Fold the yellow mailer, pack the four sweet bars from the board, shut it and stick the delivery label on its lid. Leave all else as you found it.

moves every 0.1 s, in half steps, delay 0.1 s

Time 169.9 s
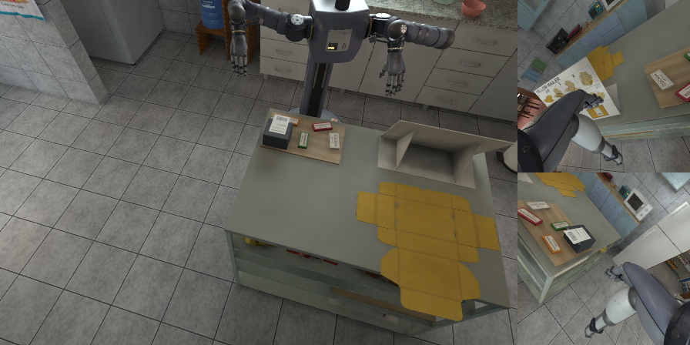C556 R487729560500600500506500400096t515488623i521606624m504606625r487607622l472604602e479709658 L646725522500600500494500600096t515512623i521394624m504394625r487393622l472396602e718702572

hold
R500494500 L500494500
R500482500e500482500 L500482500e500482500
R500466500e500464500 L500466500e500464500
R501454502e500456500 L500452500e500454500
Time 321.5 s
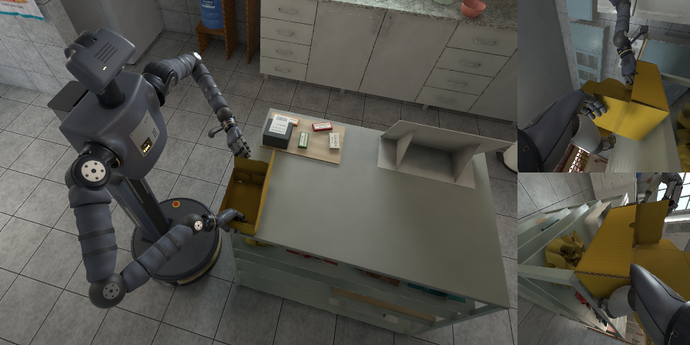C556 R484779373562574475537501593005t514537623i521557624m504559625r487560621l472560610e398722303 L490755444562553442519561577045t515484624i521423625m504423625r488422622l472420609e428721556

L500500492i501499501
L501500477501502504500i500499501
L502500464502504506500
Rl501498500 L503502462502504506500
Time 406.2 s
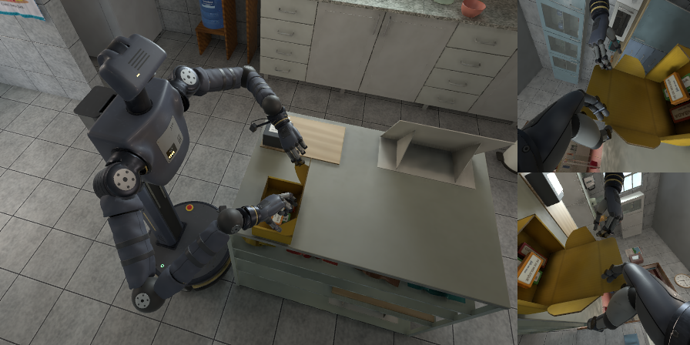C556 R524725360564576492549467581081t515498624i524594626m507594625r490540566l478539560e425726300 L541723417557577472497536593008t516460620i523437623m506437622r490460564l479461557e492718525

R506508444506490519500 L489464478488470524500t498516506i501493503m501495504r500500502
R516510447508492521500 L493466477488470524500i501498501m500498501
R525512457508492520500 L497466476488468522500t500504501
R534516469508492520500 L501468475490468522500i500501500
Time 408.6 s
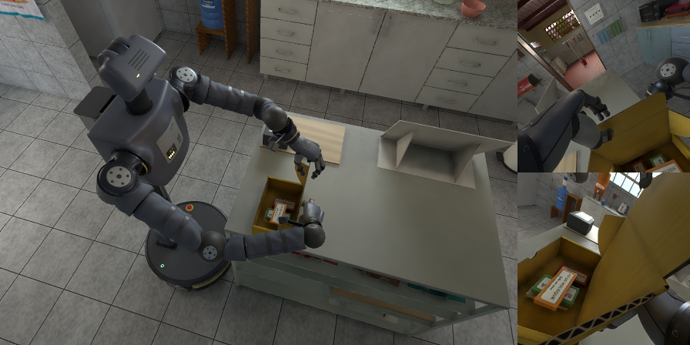C556 R544761377487596523536482592080t515499624i524594626m507594625r490540566l478539560e467722333 L545712393511597478406518529022t515472624i524435625m506434625r490460566l478461559e510718476

hold
hold
R498498499
L500498500
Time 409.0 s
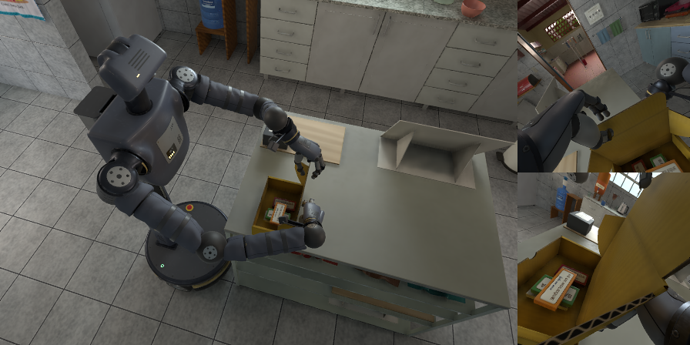C556 R544761377488596524536482592080t515499624i524594626m507594625r490540566l478539560e467721333 L545712393511597478406518529022t515472624i524435625m506434625r490460566l478461559e510718476

hold
hold
Lt500498500i500502500m500502500
Lt500495500i500505500m500505500
Lt500495500i500505500
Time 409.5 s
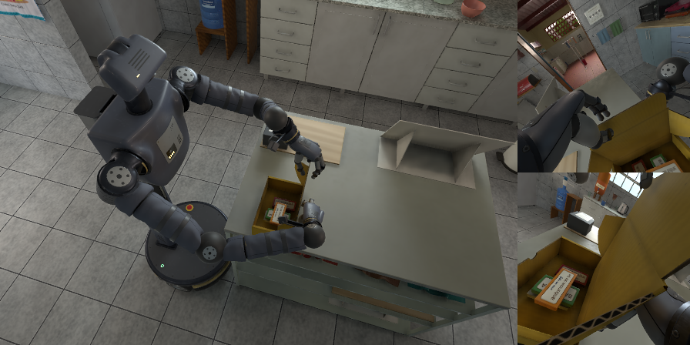C556 R544761377488596524536482592080t515499624i524594626m507594625r490540566l478539560e467722333 L545711393511597478406518529020t515471624i524436625m506435625r490460566l478461559e510718476

Lt500495500i500505500m500505500
Lt500495500i500505500m500505500
Lt500496500i500505500m500505500
Lt500495500i500506500m500505500
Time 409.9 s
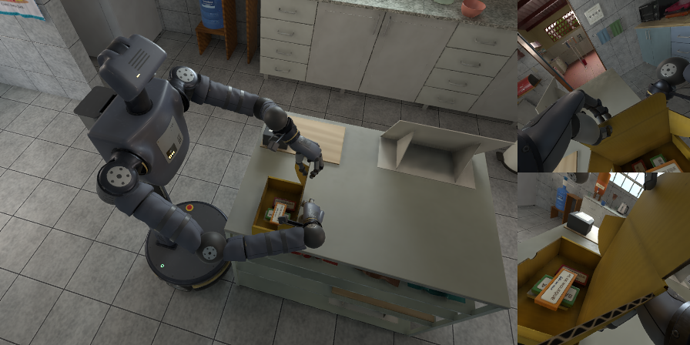C556 R544761377488596524536482592080t515499624i524594626m507594625r490540566l478539560e467722333 L545711393511597478406518529006t515464625i524443626m506443625r490460566l478461559e510718476

Lt500495500i500506500m500505500
Lt500495500i500505500m500505500
Lt501492497i499505498m500503498
Lt502480491i497510495m499508495r500500497l501500498
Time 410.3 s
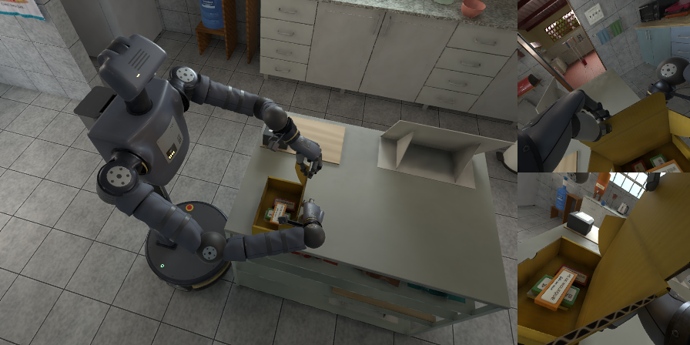C556 R544761377488596524536482592080t515499624i524594626m507594625r490540566l478539560e467722333 L545711393511597478406518529000t515462625i524447626m506447626r490460566l478461559e510718476

Lt504469484i496515492m499512492
Lm499513492r500500497l501500497
L498498501t504470485i495516492m499514492r500500497
L487500504496500493500t503470485r500500497l501500498
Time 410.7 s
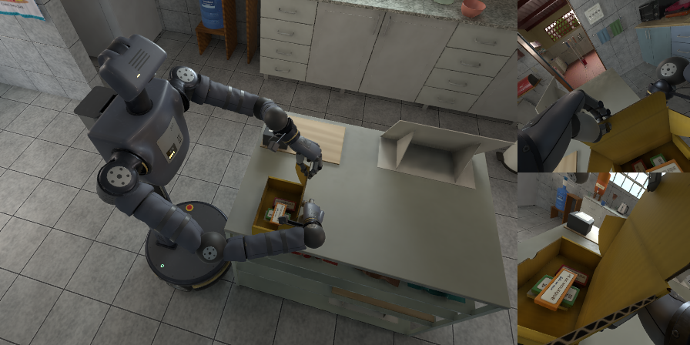C556 R544761377488596524536482592080t515499624i524594626m507594625r490540566l478539560e467722333 L545712393511597478406518529000t517460624i528448625m507448624r490460562l479461556e510718476

L469500509490500482500m498513493r500500497l500500498
L460504514489502476500m496512493r500500497l500500498
L460506514486502473500
L462510513483502472500i491516493m500513493r500499498l500499498e477536549
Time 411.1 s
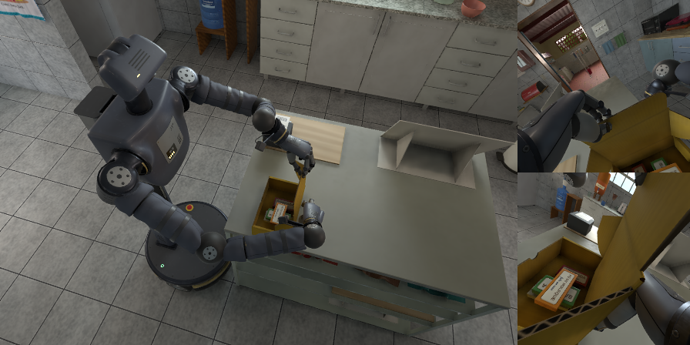C556 R544761376488596524536482592080t515499624i524594626m507594625r490540566l478539560e467722333 L539712395524593472410532528000t517460624i528448625m503448624r490460559l479461554e508722480

L464514513481504472500
L468520512481506472500
L471524509481508472500i490518491m496512493r499499498l500499499
L479530506481510472500
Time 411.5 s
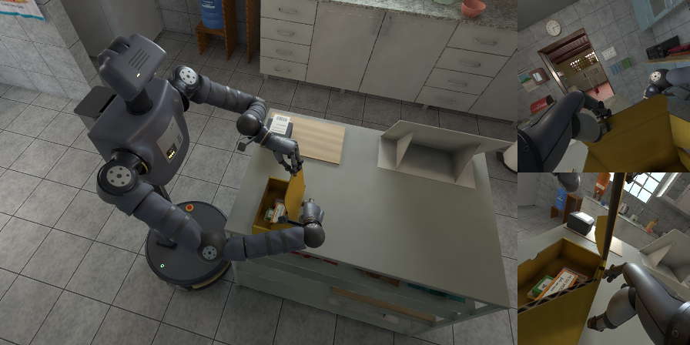C556 R544761377488596524536482592080t515499624i524594626m507594625r490540566l478539560e467722333 L532714398545578456422558524000t518459624i528447626m507447625r490459557l479460552e499733494

L487538506481510472500
L494544508482508474500t503473486i494521490m503516491r500498499l500499499
R504502501 L500552506482508476500t503473486i495519491m504515492
L507558502484510475500e435534549
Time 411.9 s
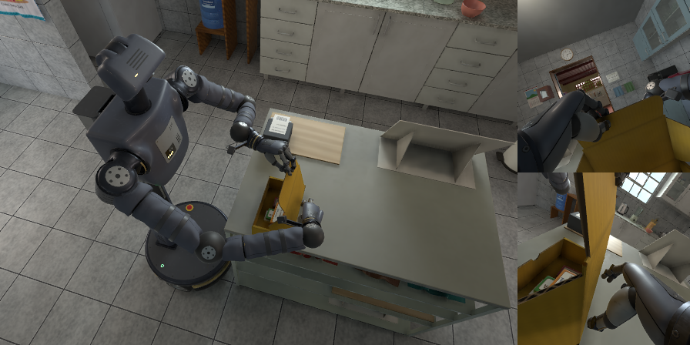C556 R543760377488596523536482592080t515499624i524594626m507594625r490540566l478539560e467722333 L528717399557558442439577518000t518454622i526443627m506445626r490457556l478458551e487742505

L512562498484512475500e434534538
L515562493486512475500e432540523
L515556493486510473500i491518492e431546506
L513546494486510475500t501472485i492516493m495517491
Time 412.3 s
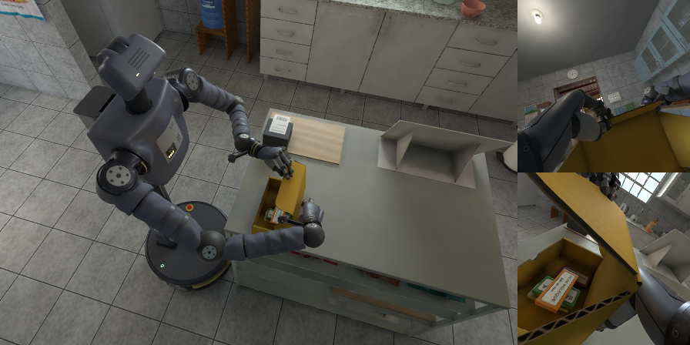C556 R544761377488596523536482592080t515499624i524594626m507594625r490540566l478539560e467722333 L529724399562540432456589513000t519457623i528446626m510444626r490457556l478458551e476747511

L511544497491510478500
L516544497494510481500e468520491
L520546496492510481500t505471484i494514494m498520490e509492503
L520544496493510483500
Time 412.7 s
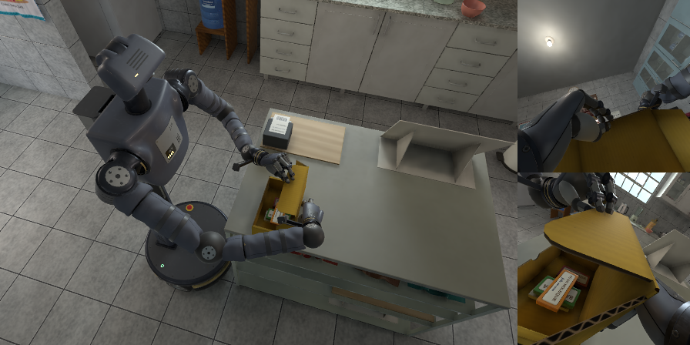C556 R543760376488596524536482591080t515499624i524595625m507594625r490540566l478539560e467721333 L531730398563519424478597506000t515458623i527447626m506440626r490457556l478458551e467754510

L514538498497508489500
L512532498499506498500
L510526499503504503500
L508524500
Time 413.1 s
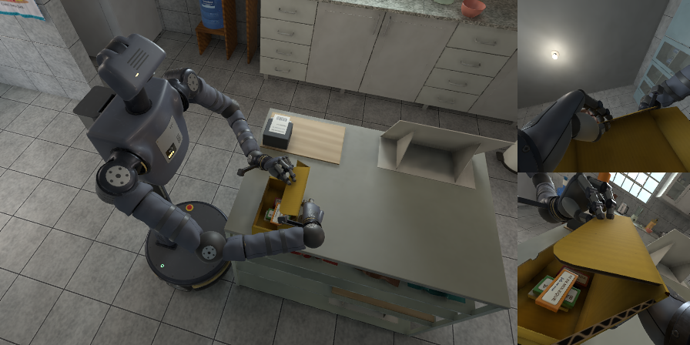C556 R544760377488596523536482591080t515499624i524595625m507594625r490540566l478539560e467721333 L532732398561510421488599503000t514457623i526446626m505439627r490457556l478458551e472751510

hold
Lt508471484
Rt500504500i500496500m500496500 L508520500505500511500t506477489i496511496m500518493
Rt500512500i500488500m500488500 L508512500510496520500t502492497i499504499m500506498
Rm500488500 L506502498512492528500t500501500i500499500m500499500
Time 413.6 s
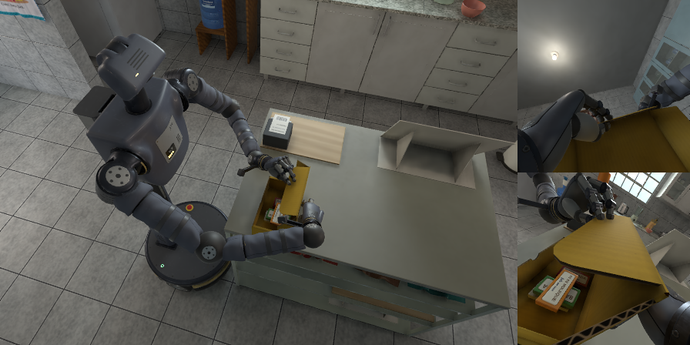C556 R544760377488596524536482591079t515500624i524594625m507594625r490540566l478539560e467721333 L532732398561510421487599503000t514457623i526446626m506438627r490457556l478458551e472751510

Rt500511500i500489500m500488500 L500490500513492530500t500502500i500499499m499499499
Rt500510500i500490500m500495500 L498484501512492526500t500503500i500497499m499498499e471522486
Rt500503500i500495500m500495500 L496480501511494522500t500504500i500497499m499497499e516492504
Rt500502500i500496500m500496500 L498482501511494522500t500514501i499489499m500490499r500502504l501502502
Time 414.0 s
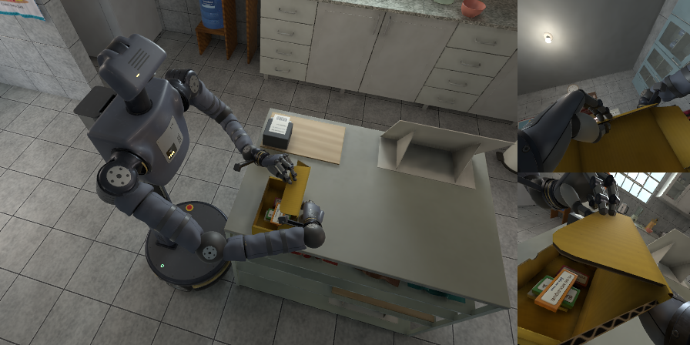C556 R544761377488596524536482592048t515515625i523578626m507579625r490540566l478539560e467722333 L531729398562529427467594510007t514460623i526441626m505435627r490457556l478458551e465756508

Rm500499500 L500480500511492524500t501520501i497484499m501483499r500501504l500501502
Rt501511498i500494499m500496499r500500499l501500499 L500474500512490528500i497482498m501489499r500502507l501502506
Rt501522496i499489498m499491498r500500497l501500497 L501472498516490531500t501510500i498489499m501498499l500501504
Rt500501500i500501500m500499500r500500501l501500500 L505472494517490528500i500498501m500504500r500500505
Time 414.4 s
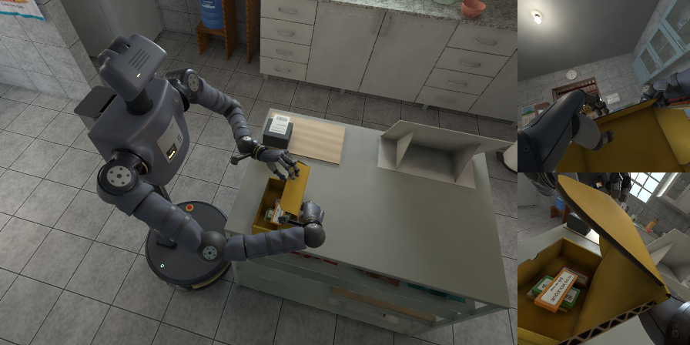C556 R544761377488596523536482592038t516521624i523573625m506575625r490540565l479539559e467722333 L531725398559547434449585515042t515479624i524423624m506420625r490459562l478460555e478747509

R503496495t499493501r500500501l500500501 L507474494516492526500i500503501m500504500r500500503l500500502
R511488486i501506501 L507472496514492527500i500504501
R515482479501504502500 L502472499513494523500
R511480474502508506500 L489474505510496514500l501500502
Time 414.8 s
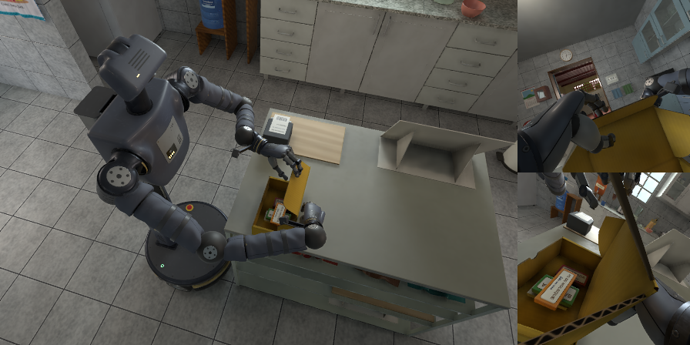C556 R546759374487596524537482591040t515519624i524575625m506575625r490540566l479539559e468719333 L532719398551565444432571521042t515481624i524424625m506425625r490459565l478461558e490741502

R503476470503516511500 L478472511507498508500e522480491
R497470463505524517500 L473470514e516482497
R492468461508528520500 L479476519502502506500
R490466461508528521500 L496486522502510512500
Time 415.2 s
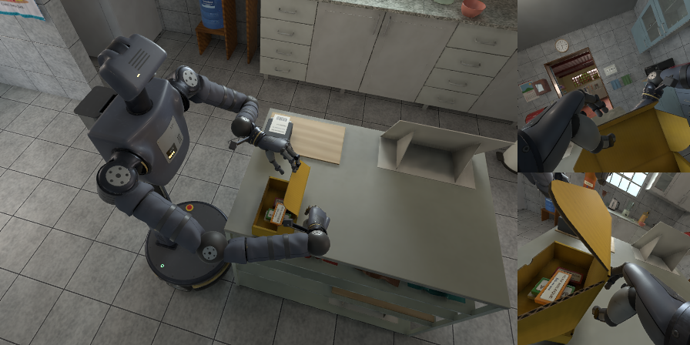C556 R546753367481594529551484585041t515519624i524575625m506575625r490540566l479539559e467717329 L527714400548571448428566523042t515481624i523425626m506425625r490459566l479461560e494737502

R489466464511528522500e478492463 L516494526504518520500
R484464469513528523500 L533502534506528525500
R479462473513528523500 L545508539505532532500
R475462478513526521500 L551512539504534534500
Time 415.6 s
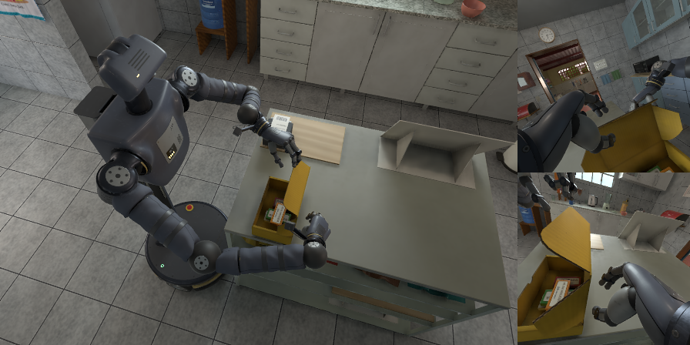C556 R543745360474587542570488570041t515519624i524575625m506575625r490540566l479539559e461716320 L531714407527579445423552537041t515481624i524425626m506425625r490459566l479461560e494726516

R472462483512526519500 L555518536505534536500
R471464486511524517500 L555524531505532536500
R471468488511522516500 L554528528504532534500
R473472487510520514500 L551532522502532535500
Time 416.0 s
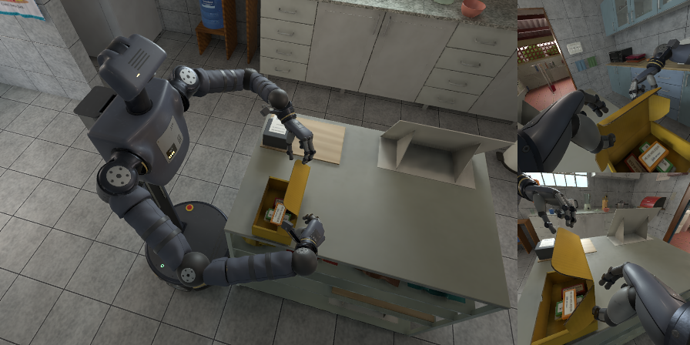C556 R536736357471579554584493554041t515519624i524575625m506575625r490540566l479539559e453718312 L541718414491583446424530558041t515481624i524425626m506425625r490459566l479461560e496716521

R478472488507518510500 L543536516502532535500
R481478491505516509500 L535538512503534532500
R486488494504512507500 L526538509505534530500
R493504498504508505500 L516540504504530526500
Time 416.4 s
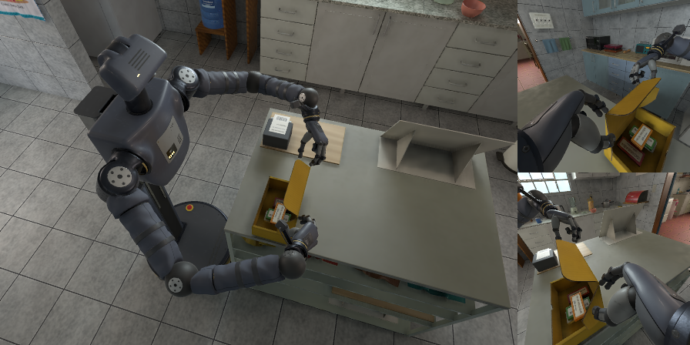C556 R532731355473574562591497542041t515519624i524575625m506575625r490540566l479539559e447719308 L549726418457578454436510576041t515481624i524425626m506425625r490459566l479461560e502717510

R497516505 L507542496504522520500
R502526512 L501542489501510510500
R503526511500500500500 L497536489
L496520495502500499500
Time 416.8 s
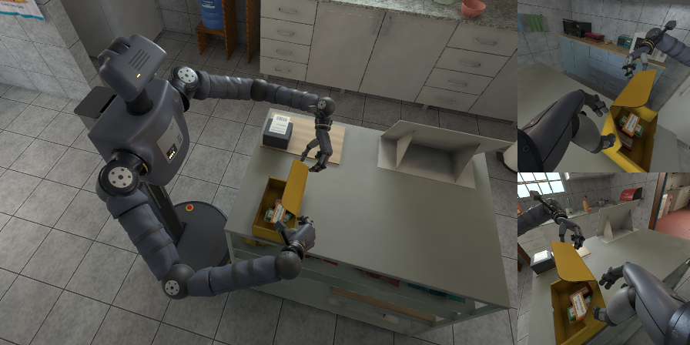C556 R531734356473573563592498540041t515519624i524575625m506575625r490540566l479539559e446721308 L550733417443572462446502584041t515481624i524425626m506425625r490459566l479461560e504718503

hold
hold
R500500500
R500500508499500498500 L498498492
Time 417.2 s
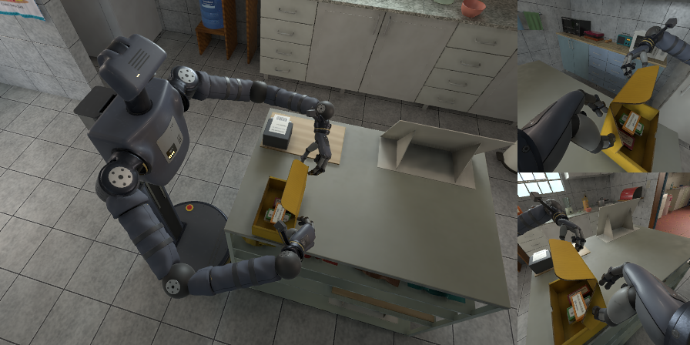C556 R532736357474573564592498540041t515519624i524575625m506575625r490540566l479539559e446721308 L550736417443573462446502584042t515481624i524424626m506425625r490459566l479461560e504719503

R502498522501500496500 L494498479497504497500
R502498533500500492500 L488498468496506493500
R500500534499500490500 L484500469496504493500
R492504529500496485500 L477502478493504490500
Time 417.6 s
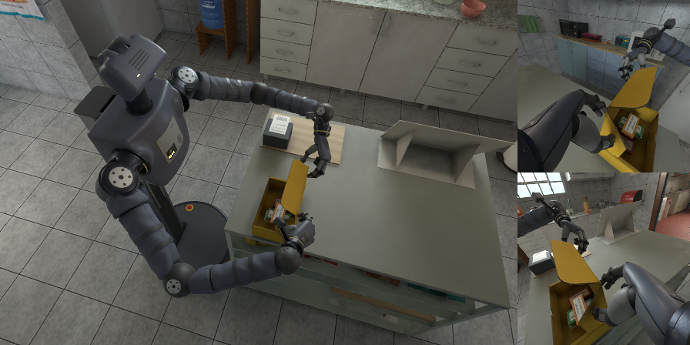C556 R532736362477574563591495540043t514517624i524575625m506575625r490540566l479539559e446723309 L548736412444574462449505586043t515483624i524425626m506425625r490459566l479461560e505721500

R483506526500494479500t501502500 L469504488489506483500
R473510521498496473500 L466508498485506477500
R467514516495498470500e451522481 L464514507486504475500t501497500
R464518513493500471500t502503500 L463518509488500472500
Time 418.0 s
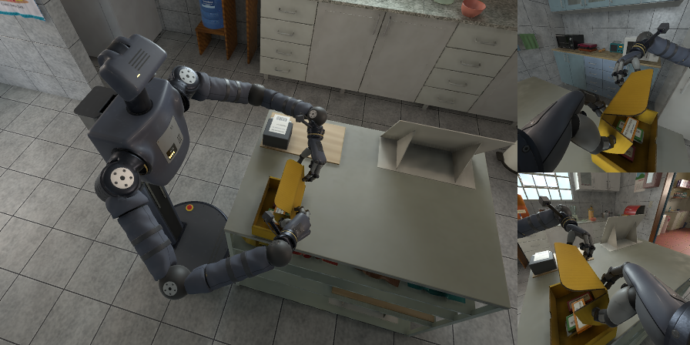C556 R528737367488578562588480543044t514516624i524575625m506575625r490540566l479539559e438728307 L542737410453577458454519587044t515484624i523424626m506425625r490459566l479461560e499726506

R464520511494502473500t502504501 L464520511488498472500t501496500e459520552
R465524508494504473500 L466524512489496472500
R468526505492504473500t501504500 L469528516489496472500i501501499
R470528505492502473500 L472528517490498474500
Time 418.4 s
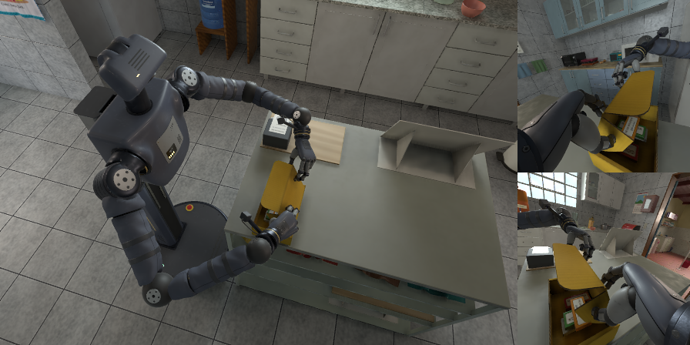C556 R521742369506582557583464543043t515518625i524576625m506575625r490540566l479539559e425732304 L535741412471582450458536583043t515482625i524424626m506425625r490459566l479461560e490730517

R471530502492502473500 L474530516492498473500t500497499i500502499
R477524501491502478500i500498500 L479526515493498477500i500503500
R487512500 L490514507497498489500i499504500
hold
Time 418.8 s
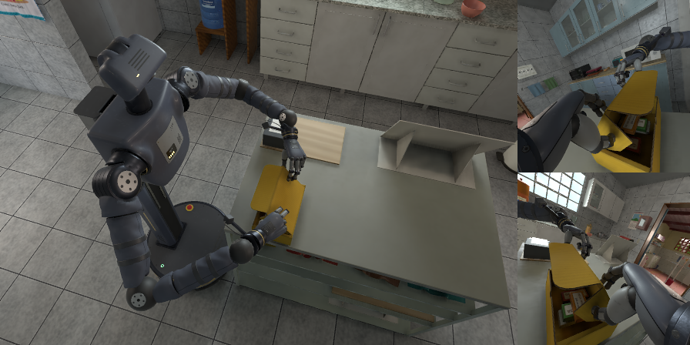C556 R516747369522583552576452545042t516519625i524577626m506575625r490540566l479539559e416735303 L531747415487583445464548580042t515481624i524422625m506425625r490459566l479461560e483733523

Lt501499500i499505500
Ri499497499
R501500502 Li500505500
Rt500502499i499497499 Lt501499501
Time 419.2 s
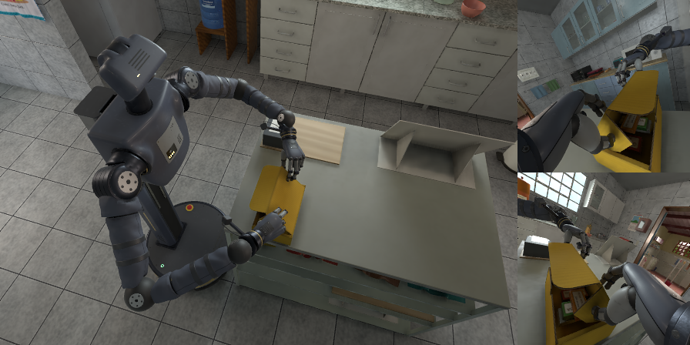C556 R516747368522583552576452545042t516518625i524576625m506575625r490540566l479539559e417735303 L531747415487583445464548580042t515481624i524424625m506425625r490459566l479461560e483733523

hold
Ri500498500 L502500506t501505501i499498500m500494500
Rt500503500 L502494522t501515500i499487500m500485500
L503488532501500502500t501520499i499481499m500484500
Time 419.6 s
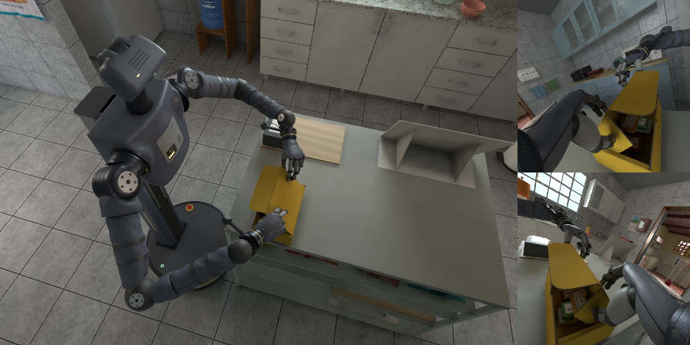C556 R516747369521583552576452545042t515518624i523575625m506575625r490540566l479539559e417735303 L531747416487583445464548580047t515484625i524423626m506421625r490459566l479461560e482732524

L505478530t500513499
Ri501498500 L503470518t499504500i500494500
L494460502506496498500t499499500i501500500
L484452488514490498500
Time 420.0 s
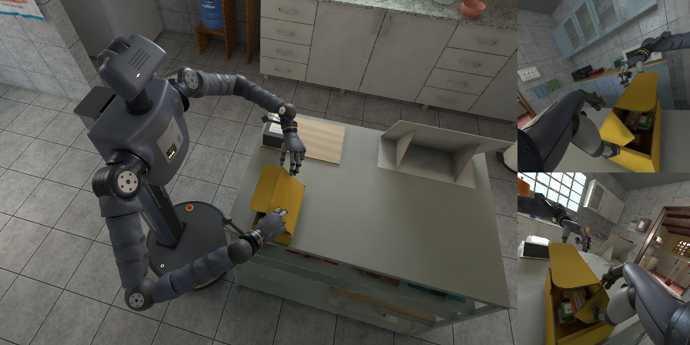C556 R516747369521583552576452545042t515518624i524575625m506575625r490540566l479539559e417735303 L532741421487583446464547580077t515500625i523406625m506408625r490459566l479461560e483728527

L473448473520484496500
Ri500499501 L466450462524480495500
L463460455525476494500
L466470448525474494500
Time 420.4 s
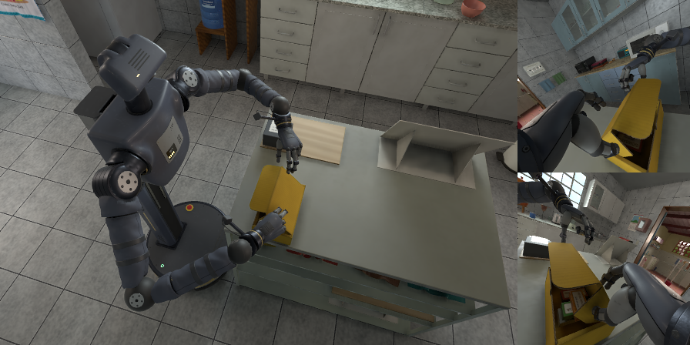C556 R516747369521583552576452545041t515519624i524575626m506575625r490540566l479539559e417735303 L526731415496591459455535582076t515498624i524408625m506408625r490459566l479461560e491722524

L465480439525470494500
L465488433525468494500
Rt501502500i500498499 L467494433523470493500
L472500442521472494500
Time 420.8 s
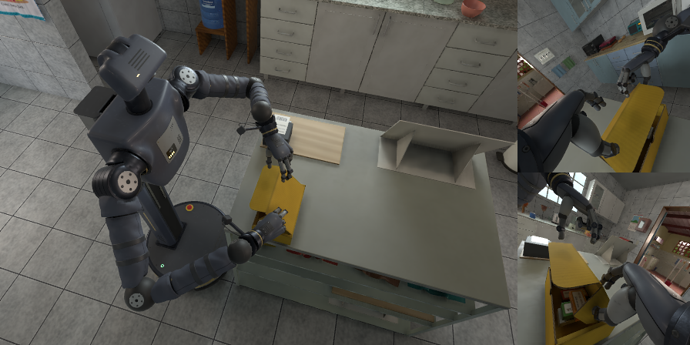C556 R516747369521583552576452545042t515519624i524575626m506575625r490540566l479539559e417735303 L519728402507597477438522575076t515498624i524408625m506408625r490459566l479461560e504722501

L480508460515480495500
L487520479510490497500
L494534495504496499500
L499536502
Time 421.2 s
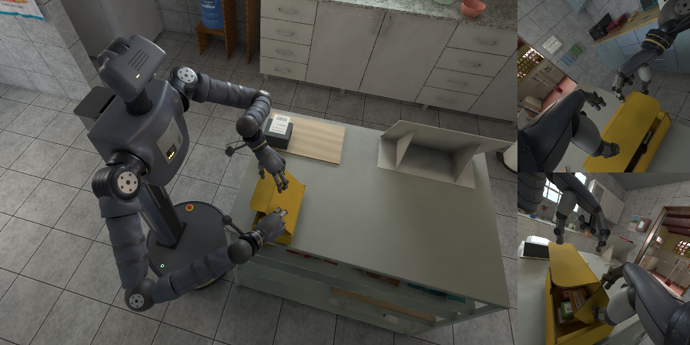C556 R516747368521583552576452545042t515519624i524576625m506575625r490540566l479539559e417735303 L515731395512599488430517569076t515498624i524408625m506408625r490459566l479461560e506723490

Rt500501500 L499522502498500499500
hold
hold
hold
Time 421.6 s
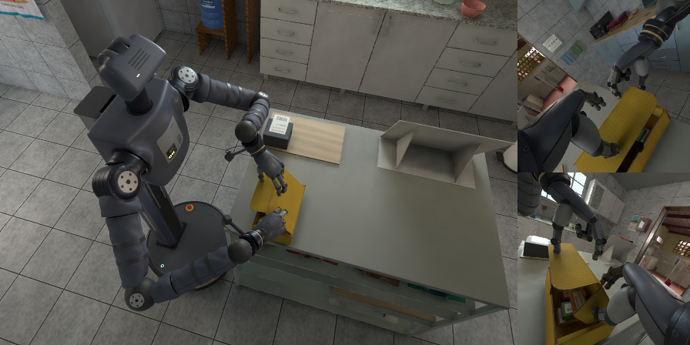C556 R516747369521583552576453545042t515518624i524575625m506575625r490540566l479539559e417735303 L515734395513598487429518568076t515498624i524408625m506408625r490459566l479461560e505725491

Lt500501500
hold
L502500501
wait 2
R502484501t501500500i499500500m500502500 L501504502t500499500
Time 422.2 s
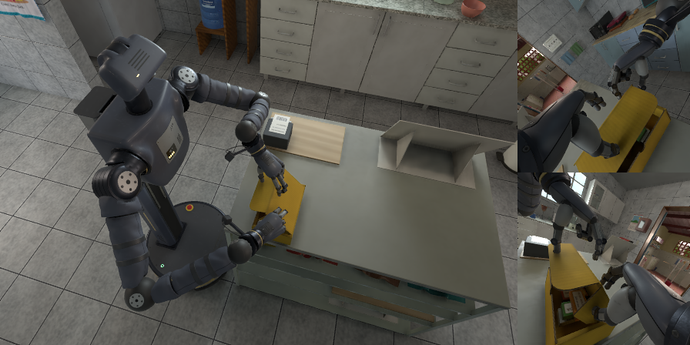C556 R516747369521583552576452545042t515518624i524575625m506575625r490540566l479539559e417735303 L515734395513598487429518568077t515499624i524408625m506408625r490459566l479461560e505725491

R504470501498498501500t501490500i499510500m500510500 L502508501
R516476499492494500500t501480499i500520500m500518500 L502510499
R529494498485490500500t502470497i500525500m500524500 L500508500
R543506496480484502500t500477498i500520499m500522500 L500508500
